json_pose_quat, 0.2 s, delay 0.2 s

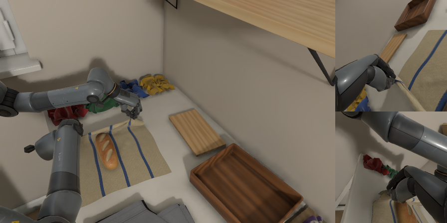R 318 187 72, 14 37 -92, 32 86 40, 0, tips 16 44 121, 24 56 124, 6 57 123, -13 53 121. L 566 204 91, 7 12 -99, -96 28 -3, 0, tips 15 -45 121, 24 -55 124, 6 -54 123, -13 -50 121. Camera 405 -538 740, 31 70 -64, 92 -38 3
{"right": {"position": [0.318, 0.187, 0.072], "rotation": [0.038, 0.172, 0.964, 0.199], "gripper": 0.000, "thumb": [0.016, 0.044, 0.121], "index": [0.024, 0.056, 0.124], "middle": [0.006, 0.057, 0.123], "ring": [-0.013, 0.053, 0.121]}, "left": {"position": [0.566, 0.204, 0.091], "rotation": [0.062, -0.601, 0.797, 0.027], "gripper": 0.000, "thumb": [0.015, -0.045, 0.121], "index": [0.024, -0.055, 0.124], "middle": [0.006, -0.054, 0.123], "ring": [-0.013, -0.050, 0.121]}}

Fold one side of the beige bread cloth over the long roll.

{"right": {"position": [0.318, 0.186, 0.072], "rotation": [0.036, 0.170, 0.964, 0.199], "thumb": [0.020, 0.065, 0.111], "index": [0.023, 0.042, 0.118], "middle": [0.006, 0.050, 0.121], "ring": [-0.013, 0.052, 0.121]}, "left": {"position": [0.566, 0.202, 0.090], "rotation": [0.064, -0.601, 0.797, 0.028], "thumb": [0.020, -0.065, 0.111], "index": [0.023, -0.040, 0.117], "middle": [0.006, -0.048, 0.120]}}
